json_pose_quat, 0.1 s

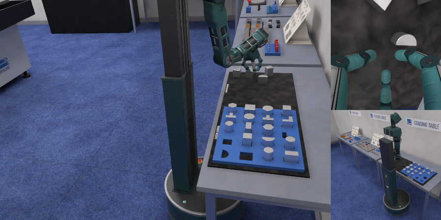R 254 305 926, 16 15 -98, 95 -30 11, 40, tips 0 -28 152, 24 14 152, -24 14 153. Base. Camera 363 -1426 1708, -32 79 -51, 94 32 -10
{"arm": {"position": [0.254, 0.305, 0.926], "rotation": [0.013, -0.799, -0.590, -0.110], "gripper": 0.040, "thumb": [0.000, -0.028, 0.152], "index": [0.024, 0.014, 0.152], "middle": [-0.024, 0.014, 0.153]}, "base": [0.000, 0.000, 0.000]}

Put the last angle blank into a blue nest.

{"arm": {"position": [0.203, 0.343, 0.922], "rotation": [0.011, -0.867, -0.497, -0.031], "gripper": 0.039, "index": [0.023, 0.013, 0.152], "middle": [-0.024, 0.014, 0.152]}}
